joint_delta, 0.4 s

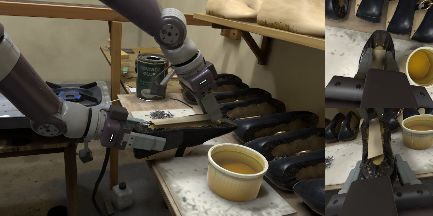R joints -39 40 83 23 -128 49 152, 586 62 579, 96 0 -28, 0 -100 0, 68. L joints -13 62 13 44 -15 29 24, 725 62 630, 55 0 -84, 0 -100 0, 29. Torso joints 417. Camera 405 -473 878, 32 87 -38, 95 -31 8

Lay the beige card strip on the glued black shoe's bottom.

R500500499500501500499496 L500503500498499498502495
